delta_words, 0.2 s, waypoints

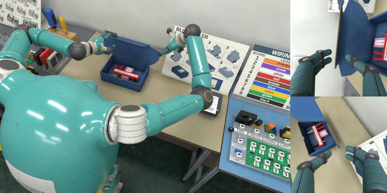R 140 719 830, -40 84 38, 71 2 71, 35, tips 0 -27 145, 12 25 146, -12 26 146. L -127 671 844, 56 33 76, -8 93 -35, 34, tips 0 26 145, 12 -26 147, -12 -25 147. Base. Camera 1734, 4 80 59, 100 -5 0

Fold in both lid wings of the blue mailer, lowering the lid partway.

R down 1 away 1 tipaway 0 open 1t500500500i500500500m500500500 L left 26 down 7 away 9 tipnear 10 ccw 1 tipright 1 open 1t500501500i500499500m500499500
